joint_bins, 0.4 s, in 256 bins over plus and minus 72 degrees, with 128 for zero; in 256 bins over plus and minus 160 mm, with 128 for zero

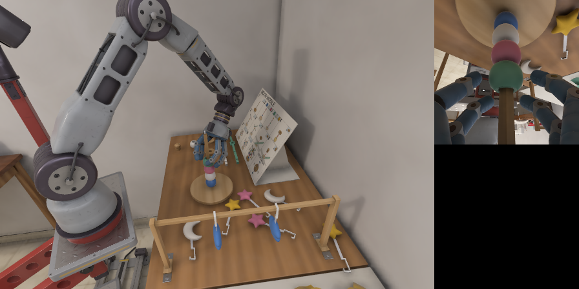R joints -11 38 105 -7 76 82, 684 42 909, -59 -24 -77, 39 -92 -1, 60, tips 18 -39 147, 18 38 146, -18 25 147, -18 -26 147. Torso joints 387. Base. Camera 457 -575 1382, 35 77 -53, 89 -45 -8

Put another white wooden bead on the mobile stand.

127 129 125 128 130 128 112 128 131 128 128 124 128 128 130 128 128 127 128 128 128 128 128
